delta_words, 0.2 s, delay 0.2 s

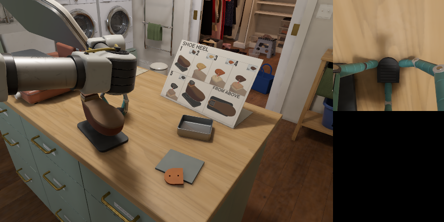R -191 532 895, 0 100 0, 98 0 20, 49, tips 0 -31 199, 27 15 199, -27 15 199. Base. Camera 543, 2 51 86, 100 -4 0

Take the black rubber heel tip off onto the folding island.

R left 1 up 35 near 1 tipaway 0 open 20t500490501i510505501m491506501 B500500500
